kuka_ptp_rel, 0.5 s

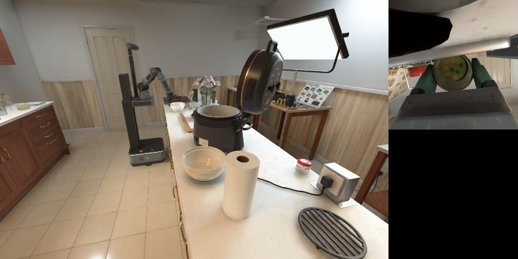R joints 42 46 106 39 81 20, 382 -130 43, -3 87 -50, -100 -4 0, 72. Torso joints 568. Base. Camera 204 -2320 545, 21 89 -40, 97 -24 -1

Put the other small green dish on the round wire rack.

PTP_REL {A1 -1.27, A2 -4.18, A3 2.81, A4 -1.58, A5 -5.21, A6 2.07}
GRIP(63.7)
